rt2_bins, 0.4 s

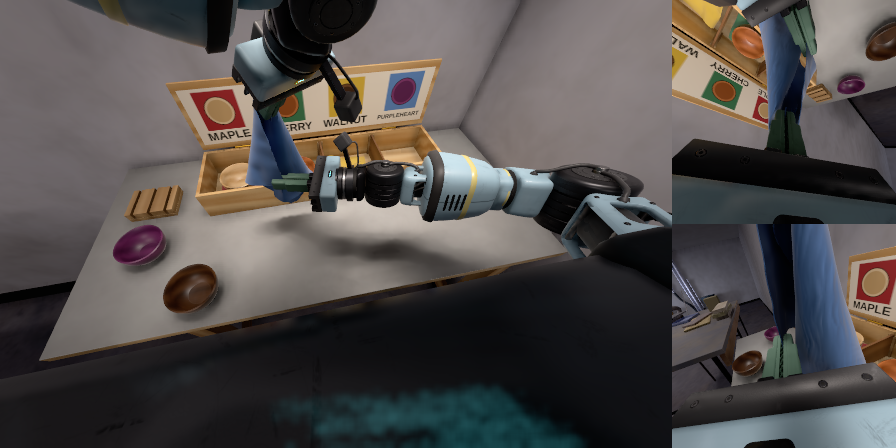R 492 33 223, 29 95 -7, 96 -29 0, 2. L 511 20 362, 52 38 -76, -58 81 1, 2. Base. Head -12 55. Camera 147 -14 550, 56 -11 -82, -20 -98 0

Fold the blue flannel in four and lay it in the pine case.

0 127 127 130 125 129 130 255 128 130 128 128 130 122 255 128 128 128 128 128
